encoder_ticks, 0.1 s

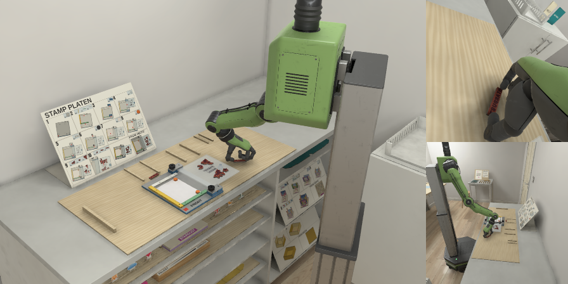R joints 16 24 45 -93 140, 329 -457 14, 0 0 -100, -89 -45 0, 30, tips 16 16 107, 16 78 108, 7 44 67, -10 41 60. Torso joints 900. Base. Camera -133 1207 1067, 29 -82 -49, -94 -34 2
2233,2319,2561,994,3643,30,16,16,107,16,78,108,7,44,67,-10,41,60,900,0,0,2048

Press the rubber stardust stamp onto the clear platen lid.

2164,2339,2730,897,3638,15,16,22,106,17,71,107,7,44,64,-10,42,57,900,0,0,2048
